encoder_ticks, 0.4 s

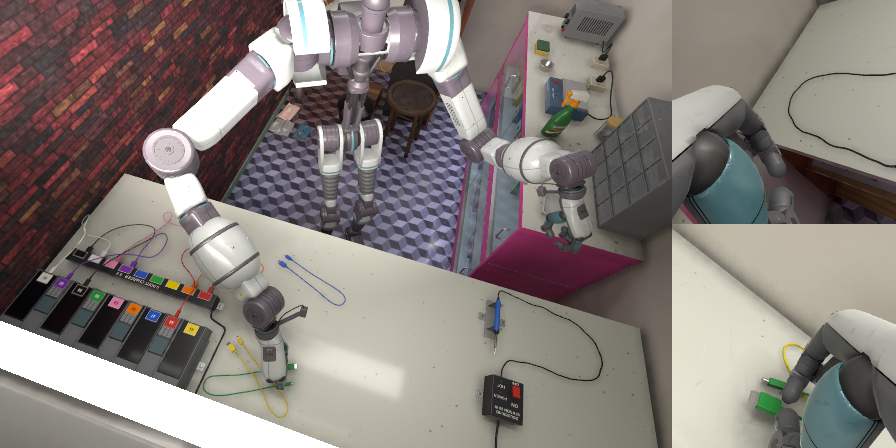R joints 83 54 -104 81 49 -37 69, 785 -408 31, 3 10 -99, 97 -25 1, 0, tips 24 44 132, 27 73 135, 9 55 86. L joints 24 31 10 113 21 -97 18, 621 482 204, 0 1 -100, -94 -34 -1, 2, tips 24 -42 133, 27 -75 135, 9 -54 93. Torso joints 568. Base. Camera 930 -333 1102, -48 15 -86, 22 98 5
2989,2668,866,2972,2605,1626,2837,0,24,44,132,27,73,135,9,55,86,2319,2405,2167,3333,2281,945,2252,2,24,-42,133,27,-75,135,9,-54,93,568,0,0,2048

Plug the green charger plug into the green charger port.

2988,2667,866,2971,2607,1626,2835,1,25,51,131,28,66,133,9,55,81,2318,2405,2167,3333,2281,945,2252,3,24,-42,133,26,-75,135,9,-54,93,568,0,0,2048
